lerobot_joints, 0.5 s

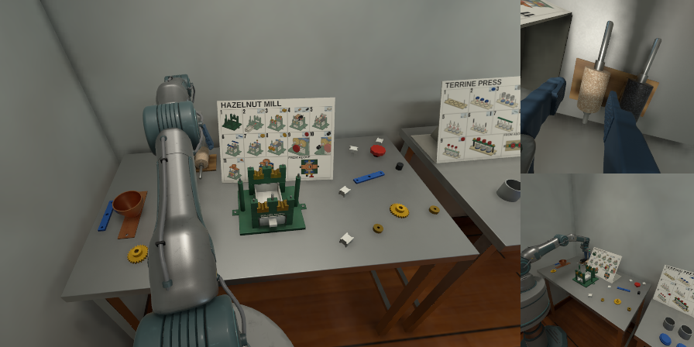R joints -8 69 37 0 74 8, 789 109 88, -1 0 -100, 0 100 0, 64. Torso joints 192. Base. Camera -79 -86 713, 74 -6 -67, -10 -100 -2
{"j1.pos": -8.1, "j2.pos": 69.1, "j3.pos": 37.0, "j4.pos": 0.3, "j5.pos": 74.2, "j6.pos": 8.0, "grip.pos": 71, "t1.pos": 192.3, "forward.pos": 0.0, "left.pos": 0.0, "turn_left.pos": 0.0}

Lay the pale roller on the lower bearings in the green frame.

{"j1.pos": -8.1, "j2.pos": 69.5, "j3.pos": 39.9, "j4.pos": 0.1, "j5.pos": 69.9, "j6.pos": 7.3, "grip.pos": 71, "t1.pos": 192.3, "forward.pos": 0.0, "left.pos": 0.0, "turn_left.pos": 0.0}
